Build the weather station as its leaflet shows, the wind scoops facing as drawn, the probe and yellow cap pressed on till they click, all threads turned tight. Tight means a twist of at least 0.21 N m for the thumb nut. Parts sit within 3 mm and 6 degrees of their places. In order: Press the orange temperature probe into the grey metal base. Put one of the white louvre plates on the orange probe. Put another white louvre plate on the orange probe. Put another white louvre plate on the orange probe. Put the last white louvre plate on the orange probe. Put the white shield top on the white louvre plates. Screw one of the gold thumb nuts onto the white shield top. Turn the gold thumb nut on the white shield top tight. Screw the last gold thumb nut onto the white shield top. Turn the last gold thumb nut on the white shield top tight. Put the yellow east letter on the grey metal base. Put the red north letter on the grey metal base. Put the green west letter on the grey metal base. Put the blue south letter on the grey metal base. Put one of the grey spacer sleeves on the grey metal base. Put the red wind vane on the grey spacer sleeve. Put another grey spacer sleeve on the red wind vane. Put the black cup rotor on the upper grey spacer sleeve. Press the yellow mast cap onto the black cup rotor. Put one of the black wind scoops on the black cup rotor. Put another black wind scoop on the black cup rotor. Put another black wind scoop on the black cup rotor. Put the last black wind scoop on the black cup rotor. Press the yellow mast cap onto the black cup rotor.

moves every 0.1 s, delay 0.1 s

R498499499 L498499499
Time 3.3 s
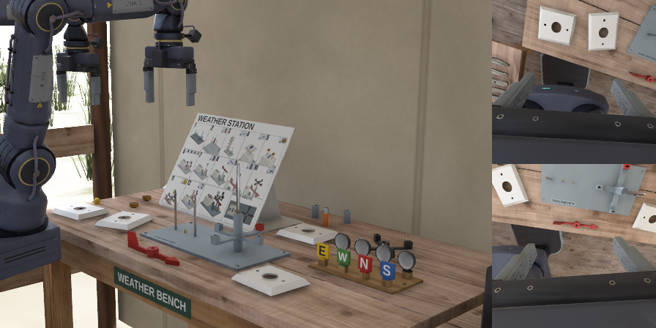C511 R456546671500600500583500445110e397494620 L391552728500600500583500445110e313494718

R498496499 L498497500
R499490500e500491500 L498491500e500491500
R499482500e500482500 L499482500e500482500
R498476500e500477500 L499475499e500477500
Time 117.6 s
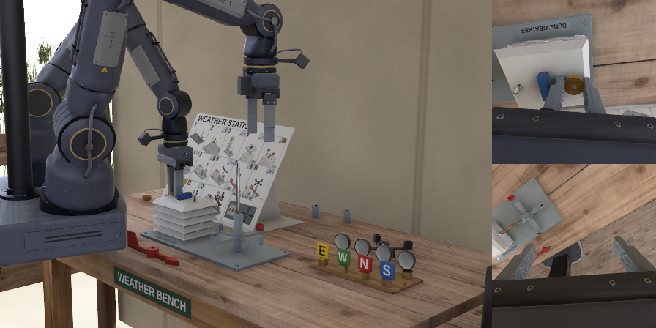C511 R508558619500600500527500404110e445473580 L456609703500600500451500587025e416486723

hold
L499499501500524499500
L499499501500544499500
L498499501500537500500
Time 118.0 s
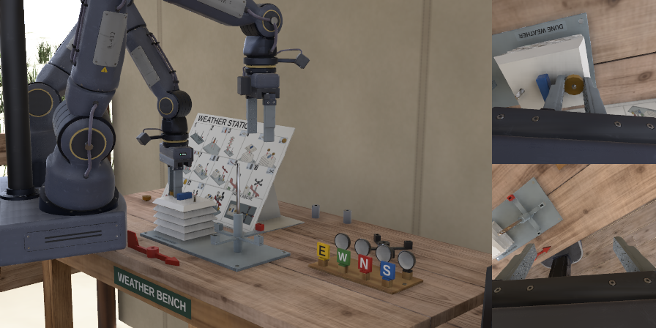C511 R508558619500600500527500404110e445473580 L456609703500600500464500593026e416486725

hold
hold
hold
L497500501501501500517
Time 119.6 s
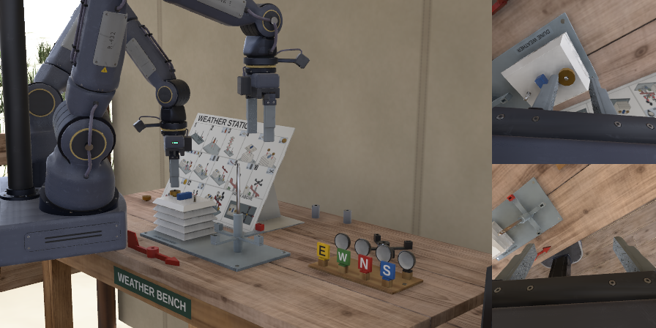C511 R508558619500600500527500404110e445473580 L454601707500600500479500598044e407483728

L486507539500454500500
L485507540500453500500
L486507540500453500500
L486507538500455500500
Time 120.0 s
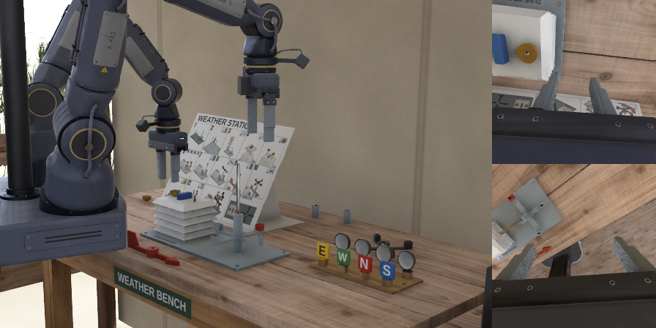C511 R508558619500600500527500404110e445473580 L449603722500600499425500566044e402482730

L485507539501454501500
L486507539501454500500
L486507539500454500500
L485508539500454500500
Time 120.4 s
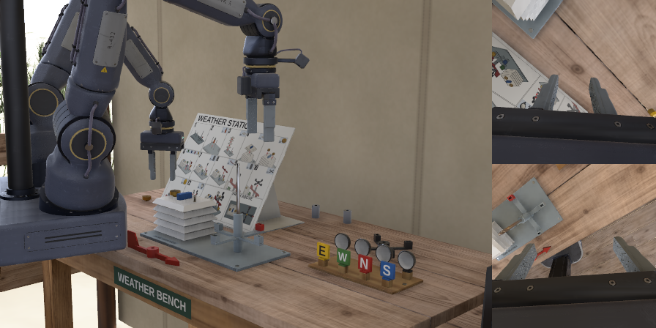C511 R508558619500600500527500404110e445473580 L443606738500600500400500506044e400482732

L485508539500454500500e505505504
L486507538501453500500e507506505
L486506538501454500500e506507507
L485507539500454500500
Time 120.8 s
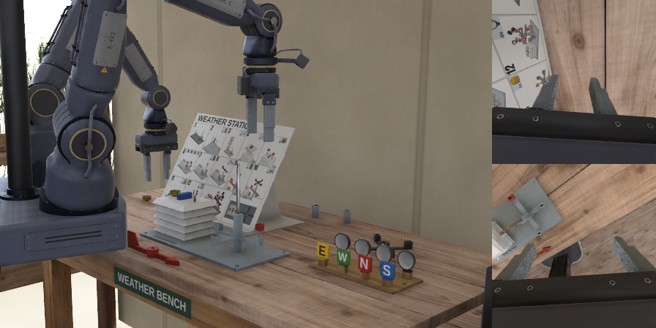C511 R508558620500600500527500404110e445473580 L437609755500600500418500442044e401484734

L485508538500455500500
L486507538500454500500
L486507538500453500500
L486507538500455500500
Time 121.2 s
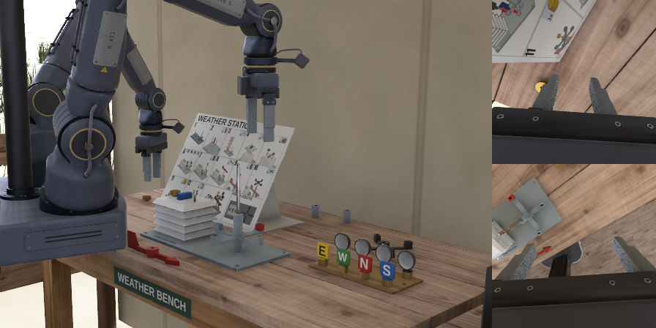C511 R508558620500600500527500404110e445473580 L432613771500600500472500404044e403488739

L486509538500455501500
L487511535500458500500
L491514524501471500500
L495515512501486500500
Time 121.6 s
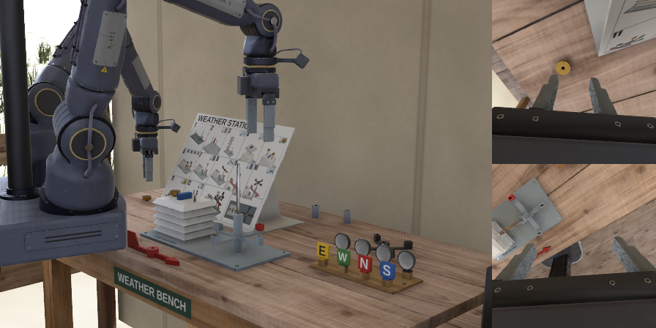C511 R508558620500600500527500404110e445473580 L426617786500600499535499406044e406495745

L498510504501495500500
hold
hold
hold
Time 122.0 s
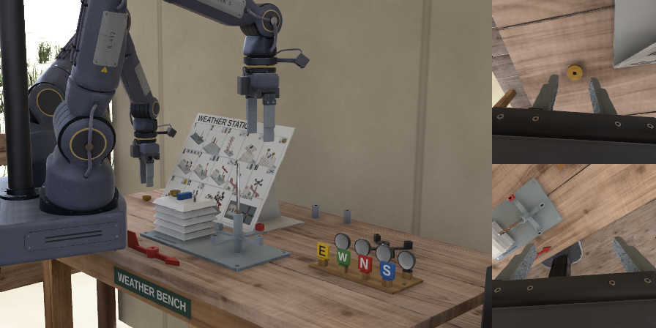C511 R508558620500600500527500404110e445473580 L425621790500600500547500412044e408499747

hold
hold
L500499498
hold
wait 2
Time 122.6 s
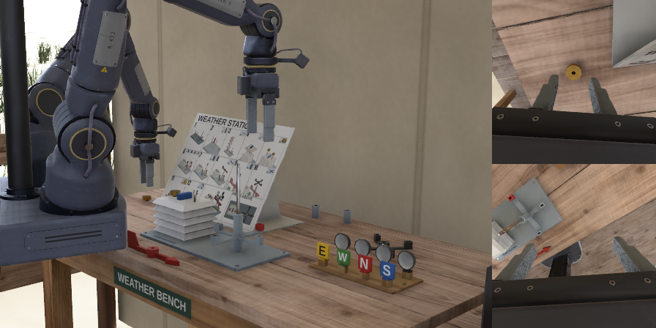C511 R508558620500600500527500404110e445473580 L425621789500600500547500411044e408498747

L499506499
L499513499
L499521499
L499525499
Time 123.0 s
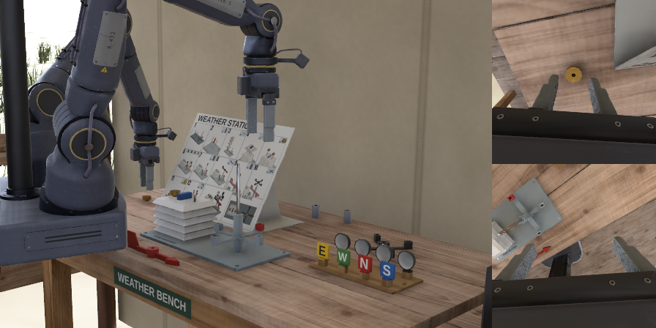C511 R508558620500600500527500404110e445473580 L425625789500600500547500412044e409500748

L500522499
L499517499
L500508499
hold
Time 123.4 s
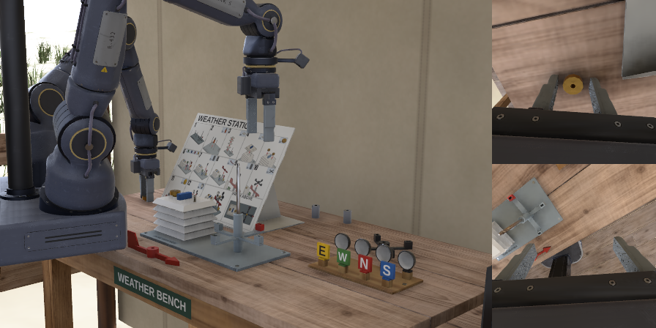C511 R508558620500600500527500404110e445473580 L425633789500600500546500411044e411506752

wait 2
L499500499500500500460
L499500499500500500460
L499499500500500500460
L499499500
L499499500500500500460
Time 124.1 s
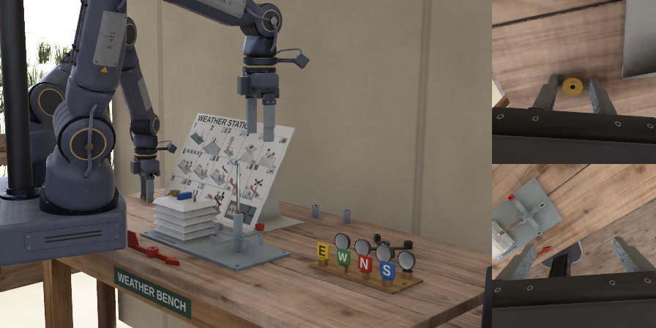C511 R508558620500600500527500404110e445473580 L425633789500600500547500411040e411507752

hold
hold
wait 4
L500491499
L501482496500499500500e501488490
